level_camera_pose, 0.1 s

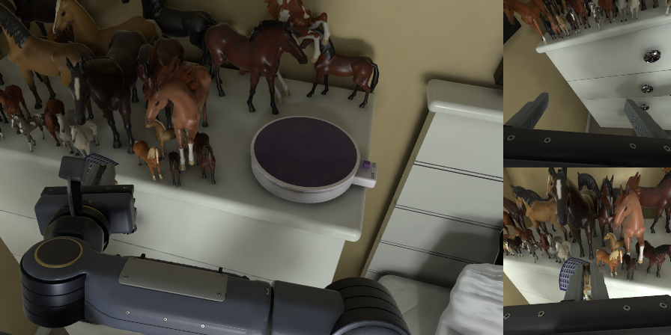R -209 442 420, -11 29 95, 99 5 10, 9. L -485 497 267, -6 50 86, 91 39 -16, 110. Camera 1790, 2 71 70, 100 -3 0
R448610355489529595599505510009 L379624317494550586591539484110

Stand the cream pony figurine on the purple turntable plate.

R453609350489529595599505510007
